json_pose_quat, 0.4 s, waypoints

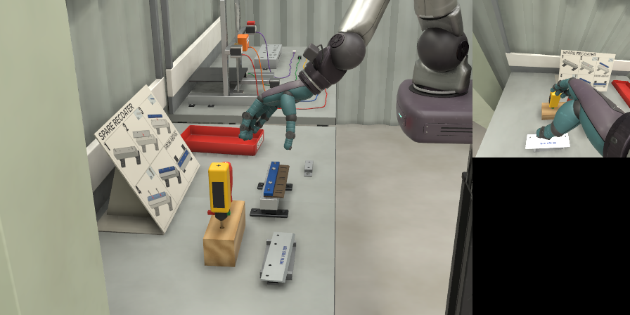R 453 354 311, 22 44 -87, 92 -38 5, 86, tips 15 -4 124, 21 98 125, 4 97 125, -12 98 122, -28 98 106. Base. Camera 330 1484 752, 15 -91 -39, -99 -15 -3
{"arm": {"position": [0.453, 0.354, 0.311], "rotation": [0.121, -0.801, -0.542, -0.222], "gripper": 0.086, "thumb": [0.015, -0.004, 0.124], "index": [0.021, 0.098, 0.125], "middle": [0.004, 0.097, 0.125], "ring": [-0.012, 0.098, 0.122], "little": [-0.028, 0.098, 0.106]}, "base": [0.000, 0.000, 0.000]}

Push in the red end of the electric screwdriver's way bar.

{"arm": {"position": [0.593, 0.365, 0.241], "rotation": [0.126, -0.769, -0.613, -0.130]}}
